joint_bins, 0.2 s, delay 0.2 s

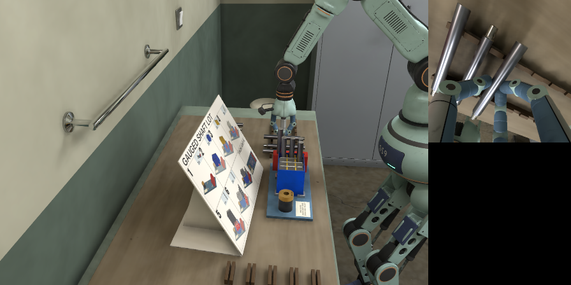R joints 21 31 114 6 28 83, 402 -164 56, 0 0 -100, -32 -95 0, 8, tips 0 -21 146, 5 5 143, -6 5 143. Torso joints 280. Base. Camera 873 1107 750, -15 -87 -47, -98 18 -3

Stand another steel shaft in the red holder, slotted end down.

115 98 152 141 100 127 17 128 128 128 128 128 128 128 128 128 128 128 128 128
